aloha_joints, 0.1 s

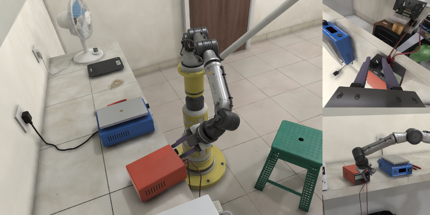R joints -30 62 11 39 -39 87 66, 569 151 52, 9 -67 -74, 50 68 -54, 34. Camera 1047 414 701, -66 -41 -63, -44 89 -12
[-0.516, 1.086, 0.192, 0.681, -0.677, 1.519, 1.158, 0.43]

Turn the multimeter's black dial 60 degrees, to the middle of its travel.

[-0.516, 1.080, 0.196, 0.687, -0.680, 1.510, 1.154, 0.00]
